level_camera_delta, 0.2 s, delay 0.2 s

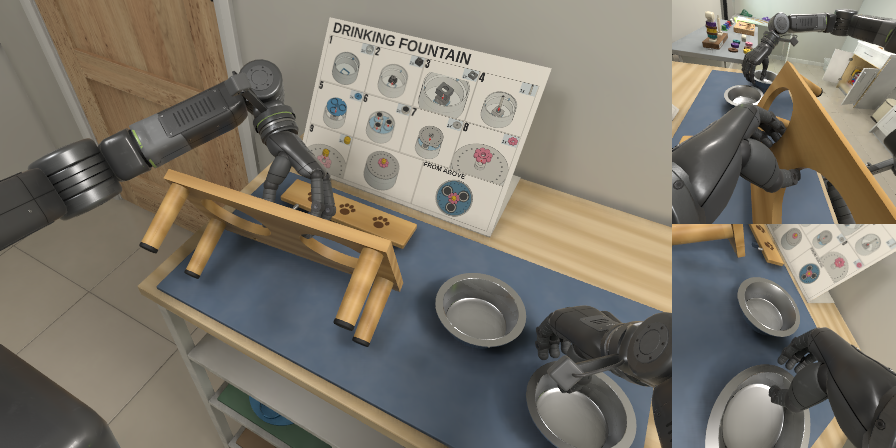R 284 629 339, 0 100 -1, -16 1 99, 33, tips 15 23 124, 21 71 125, 4 71 125, -12 71 122, -27 73 109. L -82 526 518, -25 66 -71, -93 5 37, 48, tips 14 -14 125, 20 -77 126, 3 -77 125, -13 -75 121, -28 -87 110. Base. Camera 681, -2 71 70, 100 2 0

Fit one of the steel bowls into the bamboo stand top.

R499508500500499500488t500504500i500492500m500492500r500492500l500492500 L519479536530507485486t504465491i500521496m500511498r501504499l500500500 B500500500
